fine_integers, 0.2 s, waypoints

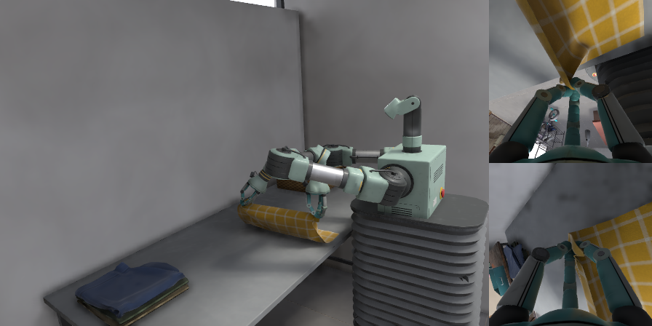R 712 184 919, 52 41 -75, -65 -38 -66, 0, tips 0 -6 148, 7 8 148, -5 1 148. L 331 183 928, 0 15 -99, 7 -99 -15, 2, tips 0 8 149, -7 -6 142, -10 3 145. Base. Camera -322 1380 1492, 63 -74 -24, -77 -63 -8
71201,18437,91874,-21480,11846,-3570,0,0,-621,14775,711,768,14833,-486,133,14771,33145,18262,92765,-29844,-1107,-69,226,0,810,14861,-665,-616,14250,-985,277,14527,0,0,0

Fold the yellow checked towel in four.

71184,19103,91006,-21422,11835,-3537,5659,0,2912,11924,-3413,-1981,10327,3568,-1998,10232,33108,18851,91935,-29756,-1094,-52,5280,0,-2913,11928,-3223,1922,10709,3213,1860,10683,-7,8,-1
